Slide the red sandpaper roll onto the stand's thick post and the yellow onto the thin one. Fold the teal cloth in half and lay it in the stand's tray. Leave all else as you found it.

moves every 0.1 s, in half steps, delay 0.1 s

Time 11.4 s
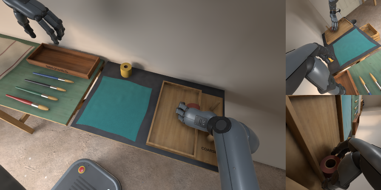C559 R555635310528570566405512528069t517504624i527589625m506589625r484589621e535579195 L416587361500600500402500519075t517499624i528407625m506407625r483407621e319544319

Rt500509500i499492500m500490500r501491500
Rt500511500i499489500m500488500r501489500
Rt500511500i499490500m500488500r501488500
Rt500510500i499489500m500493500r501490500
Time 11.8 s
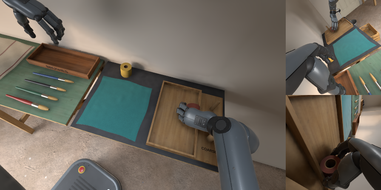C559 R555635311528570565405512528051t517512624i527580625m506579625r484580621e535579195 L416587361500600500402500519075t517499624i528407625m506407625r483407621e319544319

Rt500499500i500499500m500500499r500495500
Rt501507499i500497499m500499499
Rt501514498i500494499m500497499
Rt501517497i499492498m500496499
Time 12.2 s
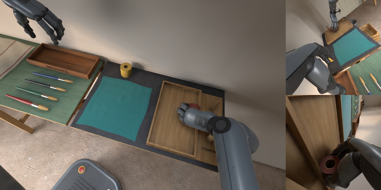C559 R555635311528570565405512528049t517513624i526578625m506578624r485573621e535579195 L416587361500600500402500519075t517499624i528407625m506407625r483407621e319544319

Rt501515498i499491499m500495499
Rt501517498i499488499m500492499r500497500
Ri499488499m500491499
Ri499488498
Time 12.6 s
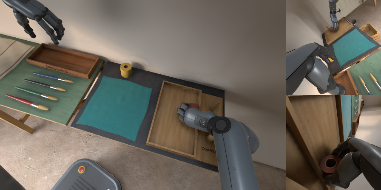C559 R555635310528570565405512529047t516514624i526578625m506578625r485572621e535579195 L416587361500600500402500519075t517499624i528407625m506407625r483407621e319544319

R499496502499502502500
R496482502494506508500
R495466504489512517500
R492452504483520525500
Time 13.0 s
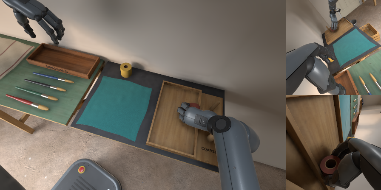C559 R555632311527575561406507533047t516513624i526577625m506577625r485570621e536577196 L416587361500600500402500519075t517499624i528407625m506407625r483407621e319544319

R493446502481526531500
R496452499480528532500
R501460496479526534500
R505468494479526537500t502519497i499491498m500494498
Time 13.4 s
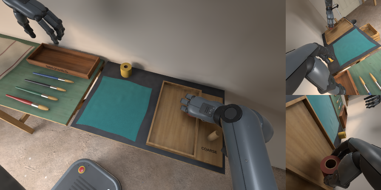C559 R553622310517588544414491551047t516513624i526577625m506577625r485570621e538572198 L416587361500600500402500519075t517499624i528407625m506407625r483407621e319544319

R506476492479528537500e505484509
R507482488479528534500e505482506
R510484487479528534500e504486505
R511486486479528534500
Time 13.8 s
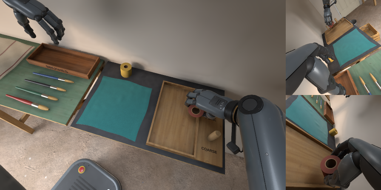C559 R554618307499596527432480570047t516514624i526577624m506577625r485570621e539569200 L416587361500600500402500519075t517499624i528407625m506407625r483407621e319544319

R511488486479526534500
R511488486480526535500
R509488485480528535500
R509488485479528534500
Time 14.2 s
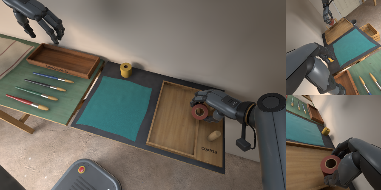C559 R556615304477596515454476586047t516514624i526577624m506577625r485570621e539568201 L416587361500600500402500519075t517499624i528407625m506407625r483407621e319544319

R512488484479528534500
R511488486479528534500
R512488484479528534500
R511490483479526534500
